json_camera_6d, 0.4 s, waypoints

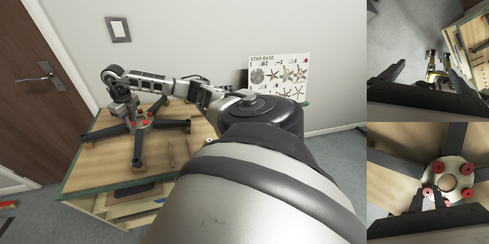R -227 5 541, 0 75 67, 43 -60 67, 25. L -338 80 -143, 0 74 67, 50 -58 64, 110. Base. Head -60 42. Camera 449, 0 -74 -67
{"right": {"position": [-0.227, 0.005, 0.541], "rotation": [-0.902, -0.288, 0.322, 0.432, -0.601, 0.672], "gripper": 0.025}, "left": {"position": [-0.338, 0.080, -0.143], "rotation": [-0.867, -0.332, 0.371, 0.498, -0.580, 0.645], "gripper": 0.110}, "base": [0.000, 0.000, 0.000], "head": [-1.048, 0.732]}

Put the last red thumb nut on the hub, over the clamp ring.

{"right": {"position": [-0.228, 0.005, 0.541], "rotation": [-0.188, -0.656, 0.731, 0.982, -0.124, 0.140], "gripper": 0.000}, "left": {"position": [-0.339, 0.079, -0.142], "rotation": [-0.867, -0.332, 0.372, 0.498, -0.579, 0.645], "gripper": 0.110}, "base": [0.000, 0.000, 0.001], "head": [-1.046, 0.732]}
